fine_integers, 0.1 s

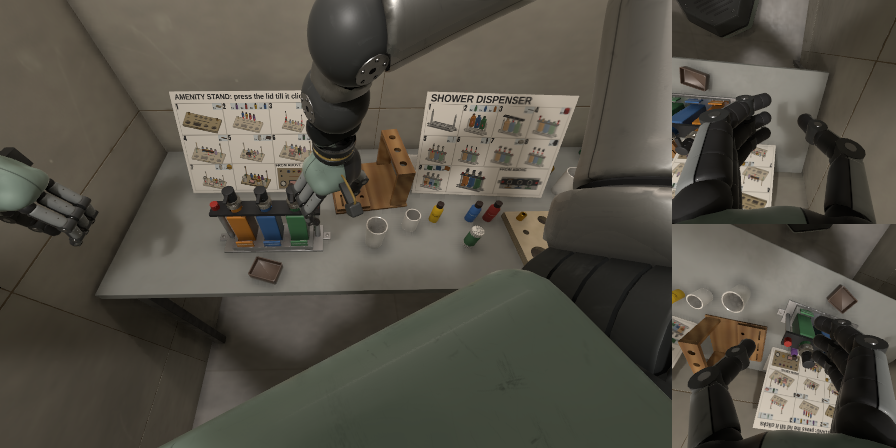R 417 -164 274, 17 -4 -99, 0 100 -4, 68, tips 0 -43 145, 23 42 147, 0 42 147, -23 42 147. L 556 282 284, 1 0 -100, 40 92 1, 30, tips 0 25 145, 23 -23 147, 0 -23 147, -23 -23 147. Base. Head -26 55. Camera 120 -31 667, 52 -25 -82, -43 -90 0
41724,-16395,27375,-48,29745,-605,6806,0,-4337,14500,2303,4226,14693,0,4239,14702,-2303,4160,14713,55570,28245,28374,6436,30688,68,3031,0,2529,14527,2303,-2316,14691,0,-2272,14692,-2303,-2291,14679,0,0,0,-4460,9594

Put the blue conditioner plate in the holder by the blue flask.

42258,-21514,27589,-328,30492,-427,7028,0,-4405,14494,2303,4331,14690,0,4343,14699,-2303,4185,14710,55564,28246,28364,6430,30687,61,2988,0,2542,14522,2303,-2288,14715,0,-2340,14715,-2303,-2252,14722,1,-1,0,-4454,9594
